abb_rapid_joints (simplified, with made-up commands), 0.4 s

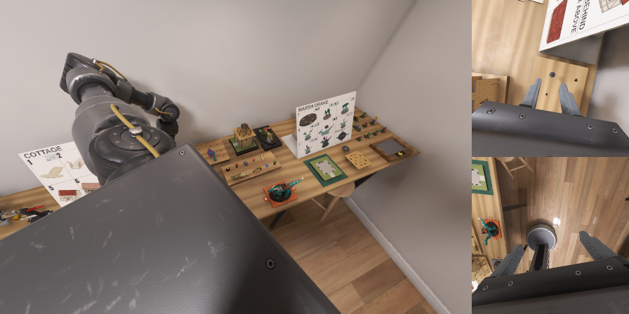R joints 131 33 -122 104 -75 30 156, 513 -279 449, 0 0 -100, 0 -100 0, 110. L joints 68 95 -115 102 -66 -11 78, 121 658 113, -36 11 -93, 32 95 -1, 36. Torso joints 923. Base. Head 50 53. Camera 97 58 761, 39 47 -80, 77 -64 0
T_ROB_R: MoveAbsJ [130.6,33.0,-121.7,104.1,-74.7,30.4,155.7], v10, fine, tool0;
T_ROB_R: g_MoveTo 110.0;
T_ROB_L: MoveAbsJ [68.3,94.8,-114.5,101.7,-65.9,-11.4,78.2], v10, fine, tool0;
T_ROB_L: g_MoveTo 36.0;
Set_torso [922.6];
Set_base [0.0,0.0,0.0];
Set_head [50.4,52.7];

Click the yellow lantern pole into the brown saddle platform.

T_ROB_L: MoveAbsJ [67.2,94.5,-115.7,100.3,-63.5,-11.2,77.9], v30, fine, tool0;
Set_base [-0.1,0.0,0.0];
